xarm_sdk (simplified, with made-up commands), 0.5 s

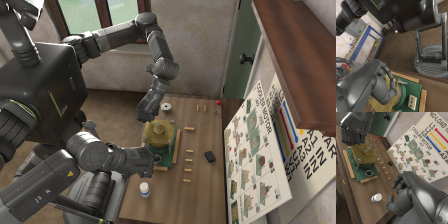R 395 -215 164, 0 0 -100, 82 58 -1, 9, tips 17 30 106, 18 65 108, 6 43 74, -10 40 66, -21 39 59. L 363 47 106, 9 -8 -99, 68 73 0, 3, tips 17 -34 106, 18 -58 108, 6 -45 62, -11 -43 56, -22 -42 51. Base. Camera 546 -529 744, -13 70 -70, 99 15 -3
right.set_servo_cartesian([394.6, -214.6, 164.2, -179.7, 0.0, 125.1])
right.set_gripper_position(79)
right.move_thumb(16.9, 30.0, 106.1)
right.move_index(17.8, 64.6, 108.1)
right.move_middle(6.2, 43.3, 74.0)
right.move_ring(-9.7, 40.4, 65.5)
right.move_little(-21.5, 39.0, 59.1)
left.set_servo_cartesian([362.9, 47.3, 106.2, 179.7, 7.1, 137.2])
left.set_gripper_position(24)
left.move_thumb(17.4, -33.9, 106.2)
left.move_index(18.2, -58.0, 108.3)
left.move_middle(6.3, -45.2, 62.3)
left.move_ring(-10.5, -42.6, 56.2)
left.move_little(-21.9, -41.6, 50.9)
base.move(0.0, 0.0, 0.0)

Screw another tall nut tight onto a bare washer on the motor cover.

right.set_servo_cartesian([394.6, -214.9, 163.8, -179.7, 0.0, 125.1])
right.set_gripper_position(81)
right.move_thumb(17.0, 29.9, 106.2)
right.move_index(18.4, 65.2, 108.1)
right.move_middle(6.2, 43.3, 73.6)
right.move_ring(-9.7, 40.4, 65.4)
right.move_little(-21.0, 39.0, 58.8)
left.set_servo_cartesian([361.3, 47.0, 105.2, 179.9, 6.9, 110.6])
left.set_gripper_position(0)
left.move_thumb(18.6, -40.4, 103.2)
left.move_index(19.8, -49.4, 103.6)
left.move_middle(6.3, -44.8, 62.5)
left.move_ring(-10.3, -42.5, 56.2)
left.move_little(-21.2, -40.8, 51.6)
base.move(0.0, -0.1, 0.0)
